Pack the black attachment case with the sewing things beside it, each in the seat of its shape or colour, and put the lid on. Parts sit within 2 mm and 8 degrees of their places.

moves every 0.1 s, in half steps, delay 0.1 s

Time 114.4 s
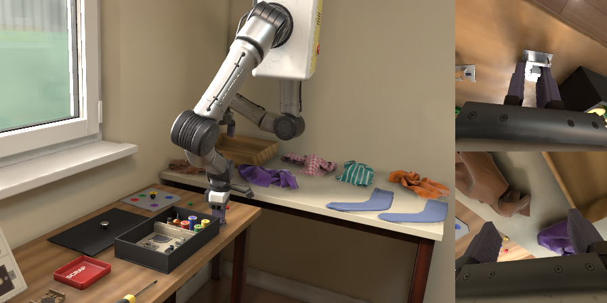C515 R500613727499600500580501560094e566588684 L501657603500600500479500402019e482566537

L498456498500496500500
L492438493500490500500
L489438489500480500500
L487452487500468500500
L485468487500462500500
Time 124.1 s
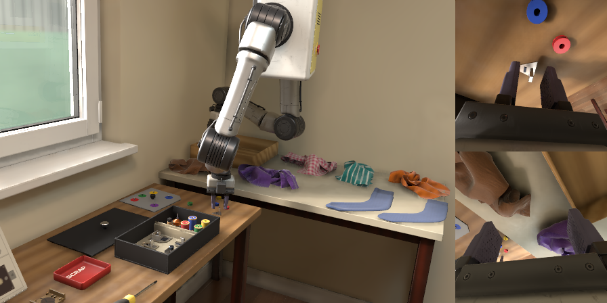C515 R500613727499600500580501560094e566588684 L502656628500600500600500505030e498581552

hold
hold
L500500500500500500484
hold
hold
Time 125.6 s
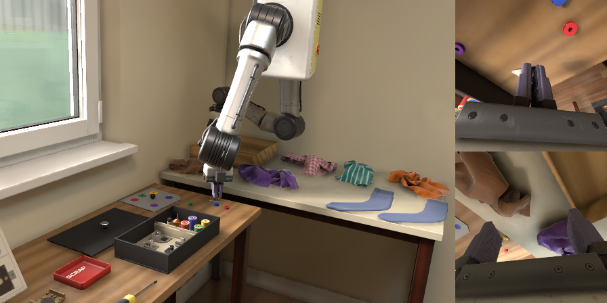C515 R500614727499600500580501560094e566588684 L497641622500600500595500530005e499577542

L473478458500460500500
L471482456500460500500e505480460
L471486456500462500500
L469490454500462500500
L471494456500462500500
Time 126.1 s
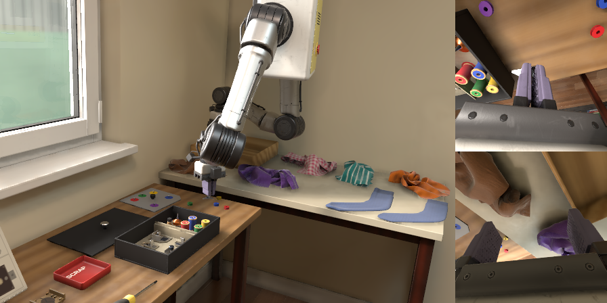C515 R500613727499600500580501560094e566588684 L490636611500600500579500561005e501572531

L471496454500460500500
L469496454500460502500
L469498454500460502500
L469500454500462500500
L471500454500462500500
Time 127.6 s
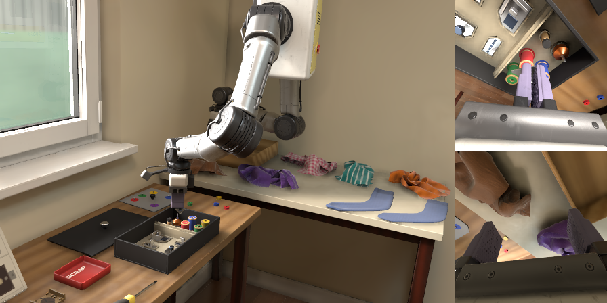C515 R500613727499600500580501560094e566588684 L467635575500600500487500599005e507558511

L471500454500462500500
L469500454500460500500
L471500454500460500500
L469500454500460500500
L469502454500462502500
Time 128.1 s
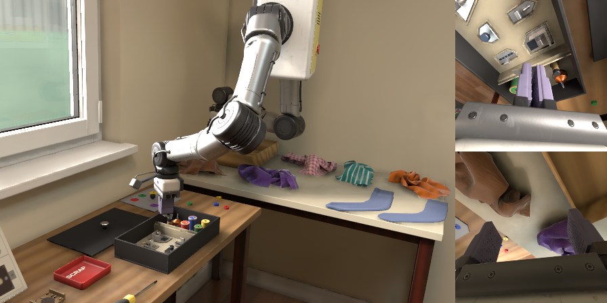C515 R500613727499600500580501560094e566588684 L459635564500600500453500588005e509555508

L469504454500462502500
L471506454500462500500
L471506454500460500500
L471510456500460500500
L471514456500462500500
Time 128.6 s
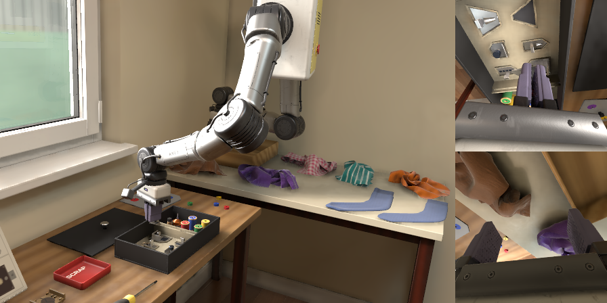C515 R500613727499600500580501560094e566588684 L452637552499600500426500567005e510554508

L469520454500464500500
L470528452500466500500
L475540460500474500500
L482546473500484502500
L489538487500492502500
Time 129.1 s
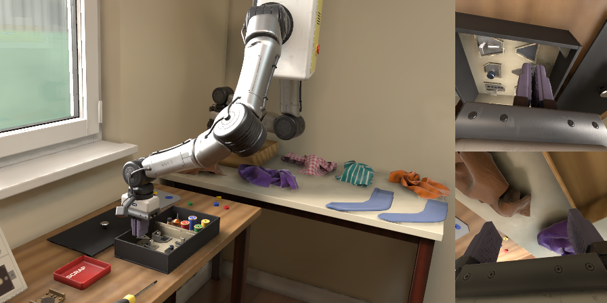C515 R500613727499600500580501560094e566588684 L445645541500600500411499546005e509558511

L496526496
L500512500
L500504500
hold
hold
L500512500
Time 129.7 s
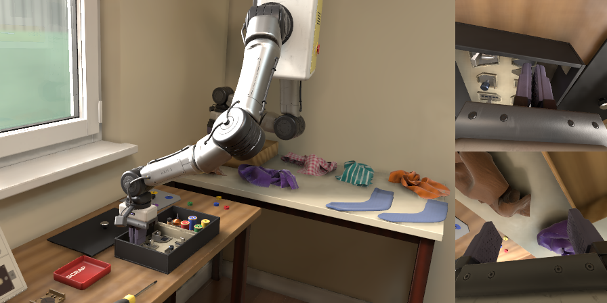C515 R500614727499600500580501560094e566588684 L444649541499600500411499545005e509560513

L500524502498500498500
L502526502
L500522502
L500518500
L500514500
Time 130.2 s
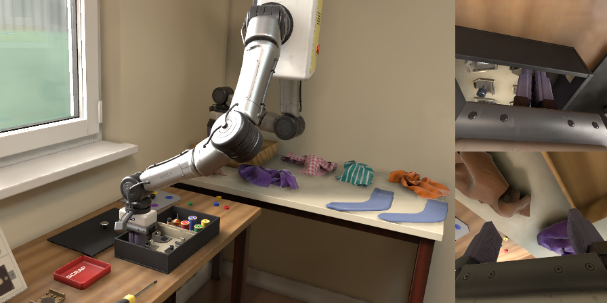C515 R500613727499600500580501560094e566588684 L444654541500600499411500545005e508563517

L500506500
hold
hold
L500500500500500498517
hold
L500500500500500500500
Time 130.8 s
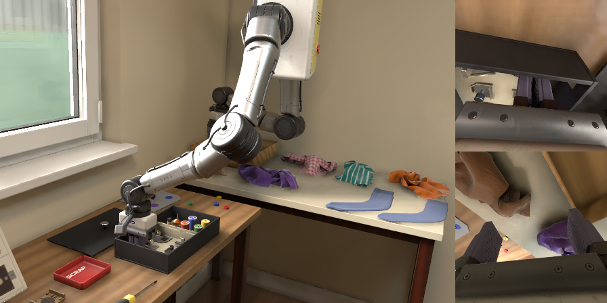C515 R500614727499600500580501560094e566588684 L444655541501600499411501545005e508564517

hold
hold
hold
hold
hold
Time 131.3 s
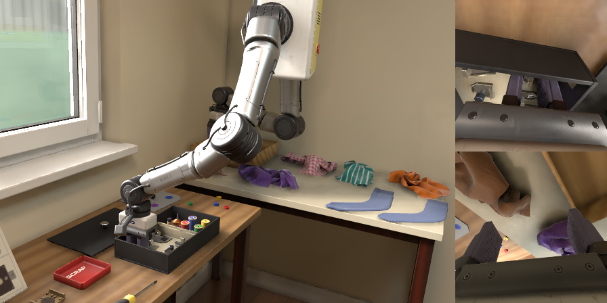C515 R500613727499600500580501560094e566588684 L444655541500600499411501545022e508564517

L500492500
L500478500
L500460500e500476474
L498444504
L499442518
L499450542
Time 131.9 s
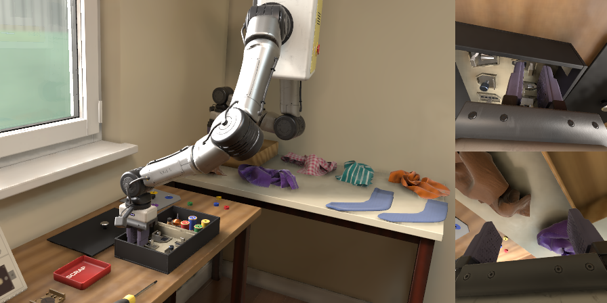C515 R500614727499600500580501560094e566588684 L444646541500600499411501545022e508558512

L499464570502504500524
L495474594502510500500
L496484606500518500500
L496492612500524500500
L496496612500528500500
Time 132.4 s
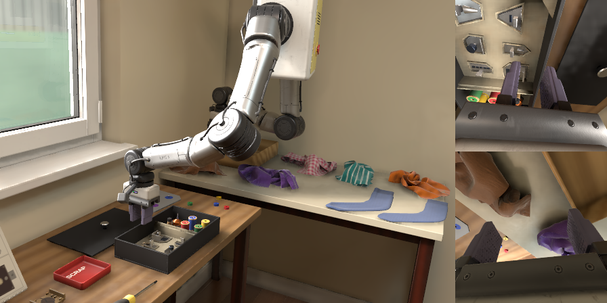C515 R500613727499600500580501560094e566588684 L444639562500600500415500552040e505564519

L496498612500528500500
L496500612500528500500
L496500612500528498500e461530565
L496500612500528498500
L496500610500528500500
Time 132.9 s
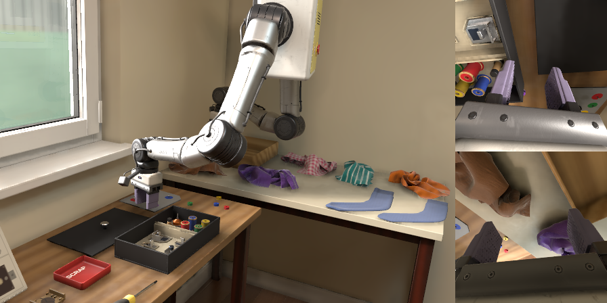C515 R500614727500600500580501560094e566588684 L443638591501600499431501572046e496573535

L498500612500528500500
L498500612500530500500
L494500612500530500500
L496502610500528500500
L496504612500528500500e463506587
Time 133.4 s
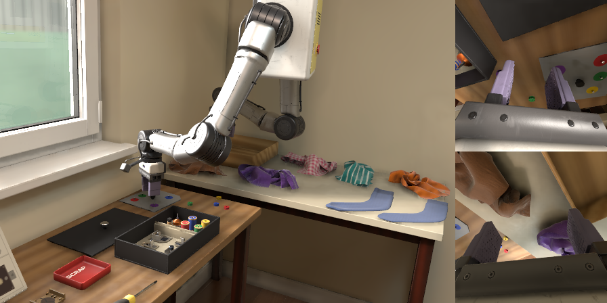C515 R500614727499600500580501560094e566588684 L442639619500600499451501587046e488578557

L496508610502528500500e465500590
L494516606502526500500e471498592
L497526598500524500500e479496593
L500538580500520500500
L500546556500512500500
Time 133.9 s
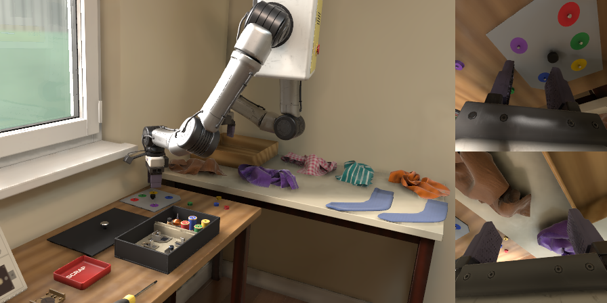C515 R500614727499600500580501560094e566588684 L441643646500600499473501596046e481577580

L500544530500506500500
L499532512
L498518502
hold
L500502500
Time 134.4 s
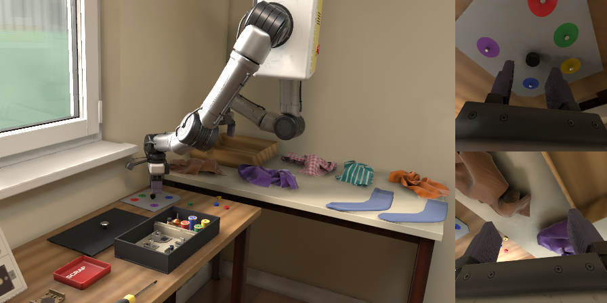C515 R500613727499600500580501560094e566588684 L441651652501600499477501597046e481577587

hold
hold
L502514500
L502528500502500500484
L502532500
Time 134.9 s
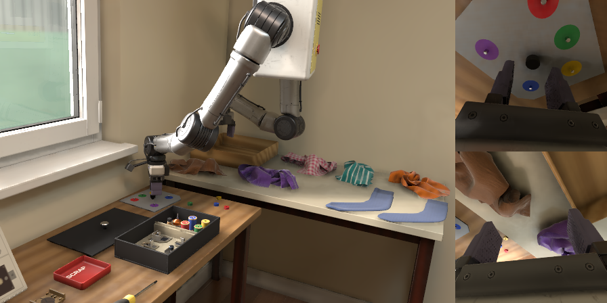C515 R500613727499600500580501560094e566588684 L441654652500600499477501597046e482577588

L500526500
L498514500
hold
hold
L500500500500500500470
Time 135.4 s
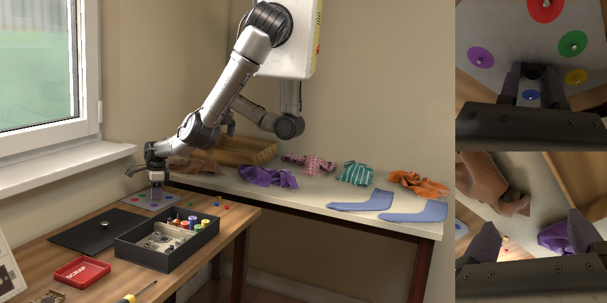C515 R500613727499600500580501560094e566588684 L441658652500600500477500597030e482577590

hold
hold
hold
L500498500
L500484500
L500468500500502500500
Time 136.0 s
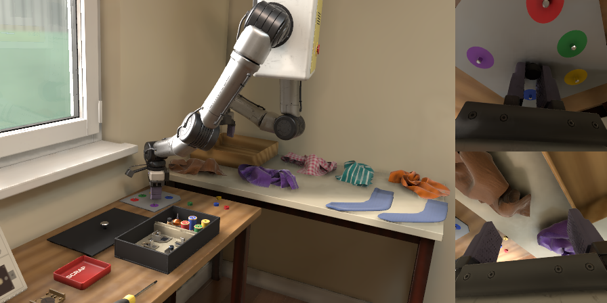C515 R500614727499600500580501560094e566588684 L441657652500600500477500597019e482577589

L500450494500510500500
L501440488500518500500
L501440480500528500500e482492450
L504450474500536500500
L504458470500540500500
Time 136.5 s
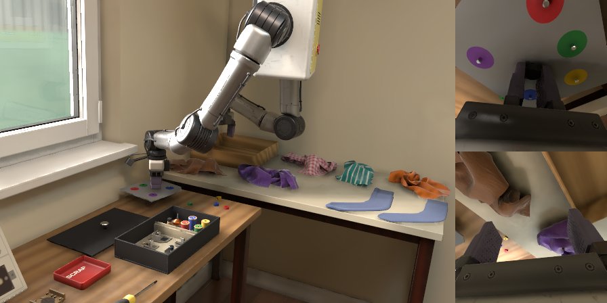C515 R500613727499600500580501560094e566588684 L442644649500600500492500600019e479576579

L506466468500540498500
L505472464500538500500
L505474460500538500500
L507478458498540500500
L507482458500540498500
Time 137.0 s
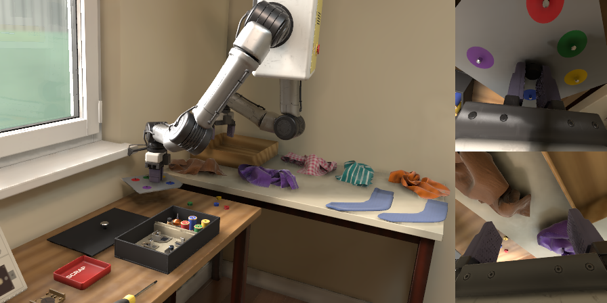C515 R500614727499600500580501560094e566588684 L443636640500600500527500596019e476573566

L505486456500538500500
L505490454500538500500
L505492454500540500500
L507492456500540500500
L507494454500538500500
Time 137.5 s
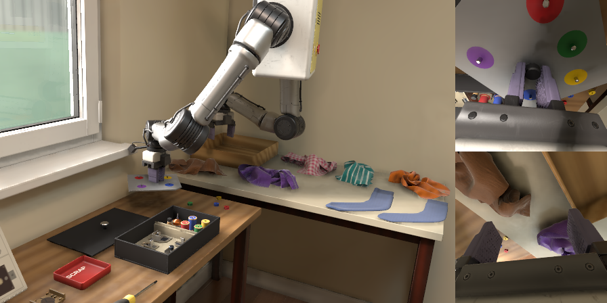C515 R500613727499600500580501560094e566588684 L445633629500600500559500581019e474569553

L507496454500538498500
L507498454500538498500e491474455
L505498454500540500500
L508500452500540500500
L508500452500538500500
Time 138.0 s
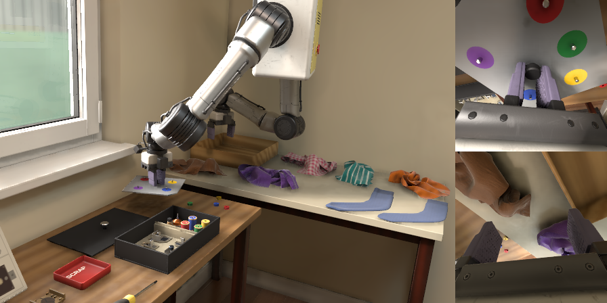C515 R500613727499600500580501560094e566588684 L446633617501600500583499556019e473563542

L507500454500538500500
L505500454500538500500
L507498454500540500500
L508498452500538500500
L508500452500538500500
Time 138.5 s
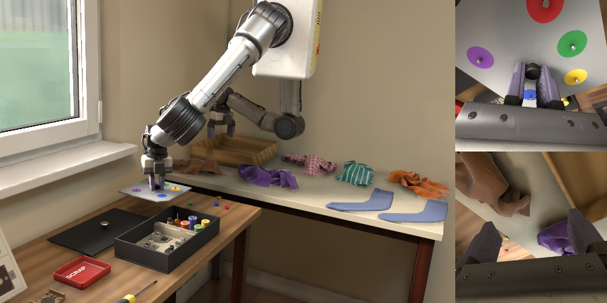C515 R500613727499600500580501560094e566588684 L448633605501600500597499524019e473557532

L508500452500538500500
L507500454500540500500
L505498454500540500500
L505498454500538498500
L505498454500538498500
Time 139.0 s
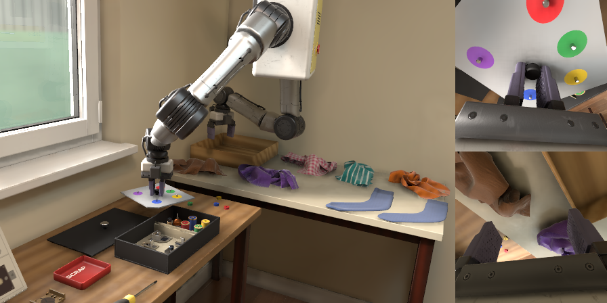C515 R500613727499600500580501560094e566588684 L450633593501600500599499490019e474550523

L508500452500540500500
L509500455500540500500
L510500453500538500500
L505500454500538500500
L506500452500538500500
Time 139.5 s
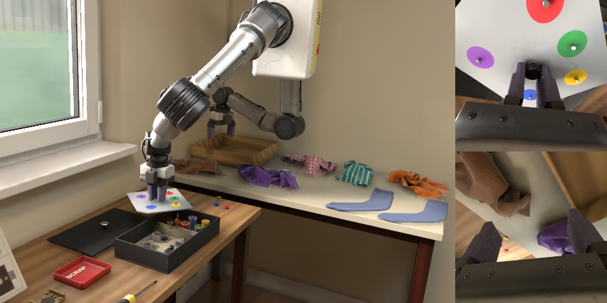C515 R500613727499600500580501560094e566588684 L452633581501600500590499456019e476543516

L507498454500540500500
L507500454500540500500
L507500454500538500500
L507502454500538500500
L508502452500538500500
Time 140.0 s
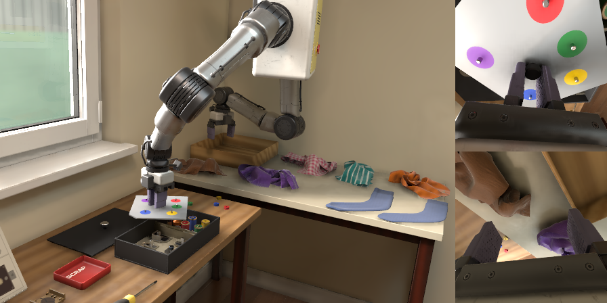C515 R500613727499600500580501560094e566588684 L454633570501600500570499428019e478536509

L508504452500540500500
L508504452500538498500
L508506448500536498500
L508510444500534500500
L508518444500526500500
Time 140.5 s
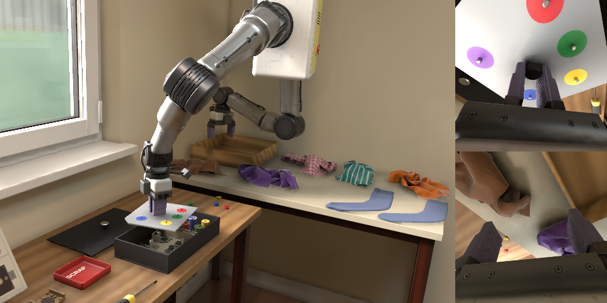C515 R500613727499600500580501560094e566588684 L456634557501600499542499409019e481530504

L507526454500516500500
L504526472
L501520490
L500510500
hold
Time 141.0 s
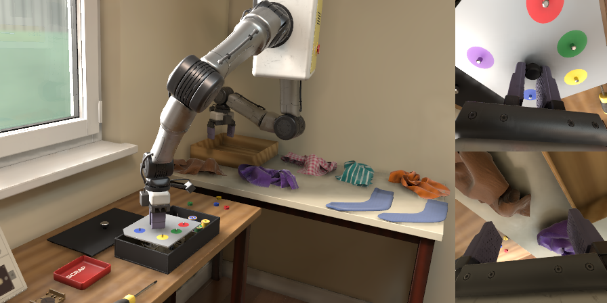C515 R500613727499600500580501560094e566588684 L457640549501600499532499405019e482531504

hold
L500502502508502505500
L500504504514502507500
L500508502512500505500
L500510500
